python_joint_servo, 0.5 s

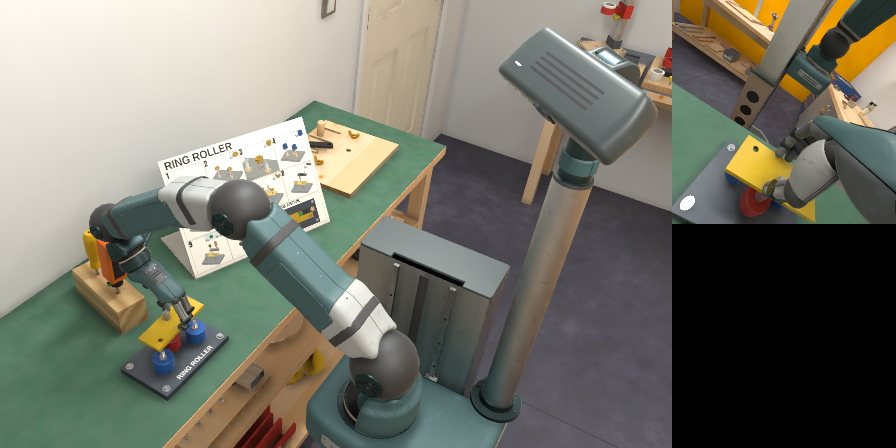R joints 89 49 75 94 -170, 45 -477 124, -11 3 -99, 13 99 2, 39, tips 15 20 124, 23 71 125, 4 76 125. Torso joints 670. Base. Camera 727 242 1133, -70 -37 -62, -51 86 7
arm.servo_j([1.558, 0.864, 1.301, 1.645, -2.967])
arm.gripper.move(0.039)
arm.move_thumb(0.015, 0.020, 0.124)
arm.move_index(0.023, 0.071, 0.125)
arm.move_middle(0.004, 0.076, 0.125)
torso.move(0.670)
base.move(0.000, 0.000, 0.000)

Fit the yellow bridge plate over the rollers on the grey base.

arm.servo_j([1.557, 0.895, 1.307, 1.607, -2.955])
arm.gripper.move(0.024)
arm.move_thumb(0.020, 0.061, 0.107)
arm.move_index(0.020, 0.043, 0.115)
arm.move_middle(0.004, 0.062, 0.121)
